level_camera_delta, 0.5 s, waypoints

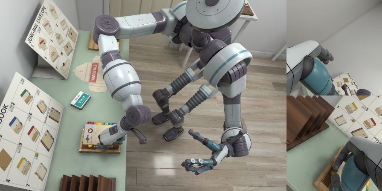R -15 940 358, 0 100 0, -97 0 -25, 3, tips 22 38 133, 27 69 136, 8 54 85. L 303 740 295, -95 -8 30, 29 13 95, 119, tips 21 13 152, 30 -130 154, 6 -130 154. Base. Camera 1773, 12 81 58, 99 -15 0

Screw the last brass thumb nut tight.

R502501501500544501497t504511495i502489494m500501497 L500500500 B500500500
